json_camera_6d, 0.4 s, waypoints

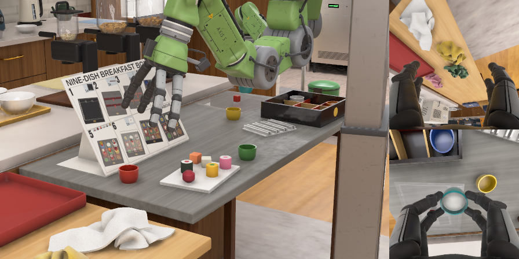R 193 -181 2456, 0 96 29, -62 22 -75, 40, tips 19 -28 146, 18 29 146, -18 27 146, -18 -28 146. L -89 -31 1237, -34 94 11, 43 25 -86, 126, tips 18 74 147, 18 -74 147, -18 -74 147, -18 74 147. Base. Camera 642, 0 -96 -28
{"right": {"position": [0.193, -0.181, 2.456], "rotation": [0.781, 0.181, -0.598, -0.625, 0.223, -0.748], "gripper": 0.040, "thumb": [0.019, -0.028, 0.146], "index": [0.018, 0.029, 0.146], "middle": [-0.018, 0.027, 0.146], "ring": [-0.018, -0.028, 0.146]}, "left": {"position": [-0.089, -0.031, 1.237], "rotation": [0.836, 0.244, 0.492, 0.434, 0.254, -0.864], "gripper": 0.126, "thumb": [0.018, 0.074, 0.147], "index": [0.018, -0.074, 0.147], "middle": [-0.018, -0.074, 0.147], "ring": [-0.018, 0.074, 0.147]}, "base": [0.000, 0.000, 0.000]}

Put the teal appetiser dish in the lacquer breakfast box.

{"right": {"position": [0.355, -0.170, 2.463], "rotation": [0.805, 0.164, -0.571, -0.594, 0.229, -0.772], "gripper": 0.025, "thumb": [0.018, -0.022, 0.145], "index": [0.018, 0.020, 0.144], "middle": [-0.018, 0.020, 0.145], "ring": [-0.018, -0.020, 0.145]}, "left": {"position": [-0.089, -0.031, 1.237], "rotation": [0.836, 0.244, 0.492, 0.434, 0.255, -0.864], "gripper": 0.126, "thumb": [0.018, 0.074, 0.147], "index": [0.018, -0.074, 0.147], "middle": [-0.018, -0.074, 0.147], "ring": [-0.018, 0.074, 0.147]}, "base": [0.000, 0.000, 0.000]}
